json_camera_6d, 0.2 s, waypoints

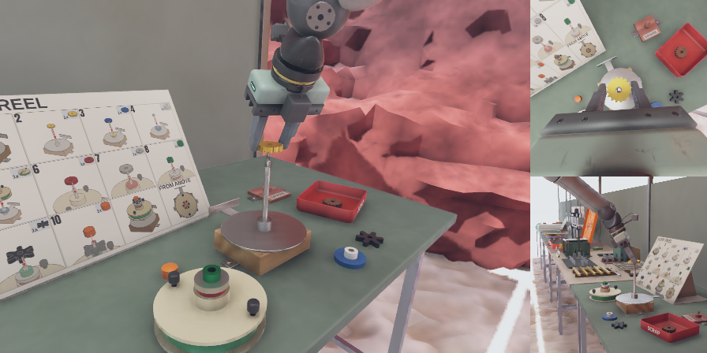R 7 -58 568, -26 66 71, 91 -9 41, 45. Camera 333, 6 -94 -32
{"arm": {"position": [0.007, -0.058, 0.568], "rotation": [-0.330, -0.748, 0.575, 0.909, -0.087, 0.408], "gripper": 0.045}}

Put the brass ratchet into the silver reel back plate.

{"arm": {"position": [0.007, -0.057, 0.569], "rotation": [-0.331, -0.748, 0.575, 0.908, -0.088, 0.409], "gripper": 0.035}}
